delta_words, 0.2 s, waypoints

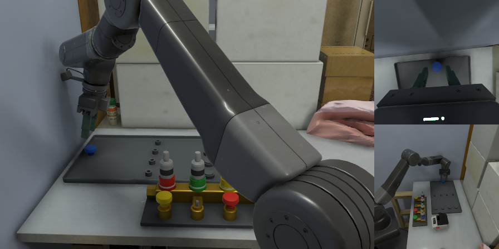R -293 393 894, -26 97 1, 7 1 100, 44. Base. Camera 1228, 0 39 92, 100 1 0

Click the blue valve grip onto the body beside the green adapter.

R right 1 down 16 near 1 B500500500
